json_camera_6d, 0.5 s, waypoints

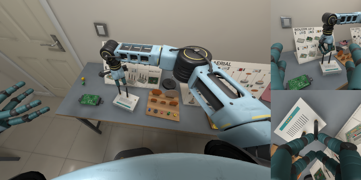R -87 -40 590, 7 56 83, -36 -76 54, 3, tips 18 -9 132, 19 10 132, -19 7 131, -19 -7 131. L -339 23 321, 59 -61 52, 80 44 -40, 112, tips 19 66 131, 19 -66 131, -19 -66 131, -19 66 131. Base. Camera 1456, 0 -58 -81
{"right": {"position": [-0.087, -0.040, 0.590], "rotation": [-0.929, 0.341, -0.146, -0.363, -0.758, 0.542], "gripper": 0.003, "thumb": [0.018, -0.009, 0.132], "index": [0.019, 0.010, 0.132], "middle": [-0.019, 0.007, 0.131], "ring": [-0.019, -0.007, 0.131]}, "left": {"position": [-0.339, 0.023, 0.321], "rotation": [-0.011, -0.658, -0.753, 0.804, 0.442, -0.398], "gripper": 0.112, "thumb": [0.019, 0.066, 0.131], "index": [0.019, -0.066, 0.131], "middle": [-0.019, -0.066, 0.131], "ring": [-0.019, 0.066, 0.131]}, "base": [0.000, 0.000, 0.000]}

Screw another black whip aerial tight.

{"right": {"position": [-0.093, -0.022, 0.577], "rotation": [-0.555, -0.628, 0.545, 0.831, -0.452, 0.326], "gripper": 0.000, "thumb": [0.019, -0.004, 0.130], "index": [0.019, 0.002, 0.129], "middle": [-0.019, 0.004, 0.129], "ring": [-0.019, -0.004, 0.129]}, "left": {"position": [-0.339, 0.023, 0.321], "rotation": [-0.011, -0.657, -0.754, 0.804, 0.443, -0.398], "gripper": 0.112, "thumb": [0.019, 0.066, 0.131], "index": [0.019, -0.066, 0.131], "middle": [-0.019, -0.066, 0.131], "ring": [-0.019, 0.066, 0.131]}, "base": [0.000, 0.000, 0.000]}
